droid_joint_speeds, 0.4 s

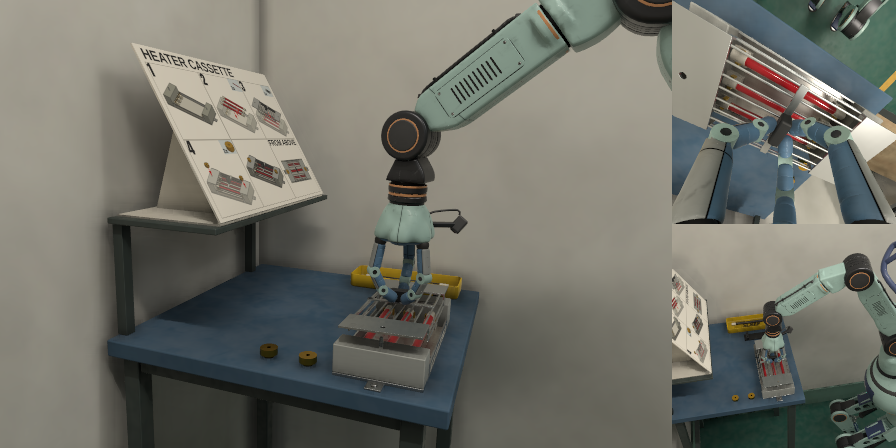R joints 2 14 103 0 51 -98, 457 -21 91, 2 -1 -100, -10 99 -1, 14, tips 0 -18 146, 11 8 145, -11 8 144. Torso joints 155. Base. Camera 215 718 345, 43 -88 -18, -90 -44 3

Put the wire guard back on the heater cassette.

[-0.03, -0.01, 0.08, -0.09, -0.13, 0.11, 1.00, 0.000, 0.000, 0.000, 0.000, 0.000, 0.000, 0.000, 0.000, 0.000, 0.000, 0.000, 0.000, 0.000]
